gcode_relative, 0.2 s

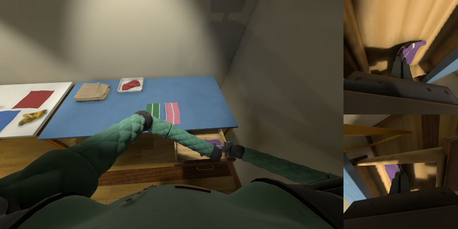R 469 -454 756, 47 1 -88, -88 0 -47, 3. L 467 -364 756, 45 -29 -85, 88 0 47, 4. Base. Camera 135 -14 1669, 61 -3 -79, -6 -100 -1

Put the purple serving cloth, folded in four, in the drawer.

T1 G91 G1 X-7.8 Y0.0 Z-3.5 A0.0 B0.0 C0.0 S0.0
T2 G91 G1 X-7.6 Y-0.1 Z-3.7 A0.0 B0.0 C0.0 S0.0
